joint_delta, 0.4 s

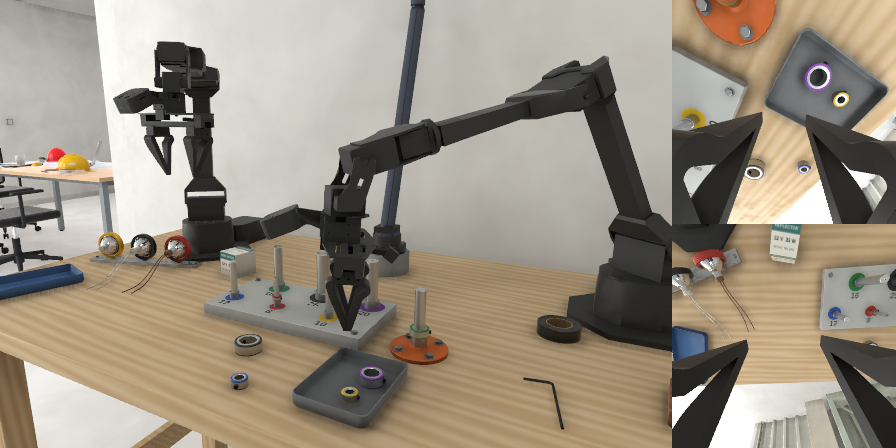R joints 37 -10 98 -1 92 37, 308 -288 240, 1 -2 -100, 0 100 -2, 66. L joints 44 30 74 1 72 -21, 422 115 77, 3 -6 -100, 90 43 0, 39. Camera 929 377 326, -86 -47 -22, -48 88 -1

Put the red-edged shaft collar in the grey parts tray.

L584503438507494580500
